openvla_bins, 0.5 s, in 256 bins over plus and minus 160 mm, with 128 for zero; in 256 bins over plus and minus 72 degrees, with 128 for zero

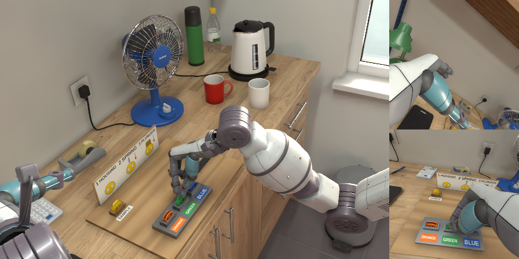R -42 163 1102, -19 93 31, -74 -34 58, 0, tips 21 48 153, 25 65 155, 9 54 90. L -274 77 631, 7 -26 96, 100 -4 -9, 119, tips 21 13 152, 30 -130 154, 6 -130 154. Camera 873, -8 -80 -60

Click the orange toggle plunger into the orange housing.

127 97 157 128 128 128 11 129 124 129 128 134 128 128 128 129 128 128 128 128 128 128 255 128 128 128 128 128 128 128 128 128
